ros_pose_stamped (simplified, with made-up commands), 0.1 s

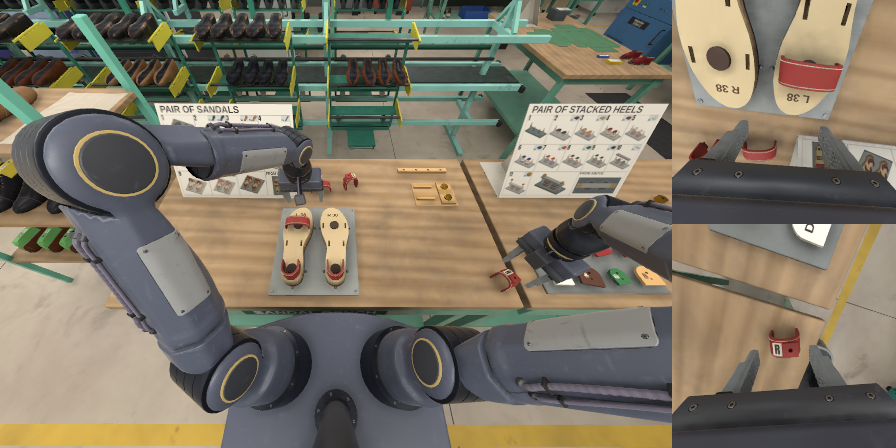R 260 -465 92, 0 0 -100, -93 -37 0, 62. L 494 95 100, 20 1 -98, -4 100 0, 88. Base. Head 0 56. Camera 43 -1 626, 56 0 -83, 0 -100 0
right_pose: {position: {x: 0.2604, y: -0.4646, z: 0.0921}, orientation: {x: -0.828, y: 0.561, z: -0.001, w: 0.001}}
right_gripper: {position: 0.0622}
left_pose: {position: {x: 0.4936, y: 0.0954, z: 0.0997}, orientation: {x: -0.021, y: 0.995, z: 0.004, w: 0.100}}
left_gripper: {position: 0.0884}
base: {forward: 0.0000, left: 0.0000, turn_left: 0.000}
head: {pan: 0.000, tilt: 0.978}

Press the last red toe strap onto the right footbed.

right_pose: {position: {x: 0.2605, y: -0.4645, z: 0.0921}, orientation: {x: -0.828, y: 0.561, z: 0.000, w: 0.001}}
left_pose: {position: {x: 0.5426, y: 0.0793, z: 0.0908}, orientation: {x: -0.039, y: 0.998, z: 0.002, w: 0.055}}
base: {forward: 0.0000, left: 0.0001, turn_left: 0.000}
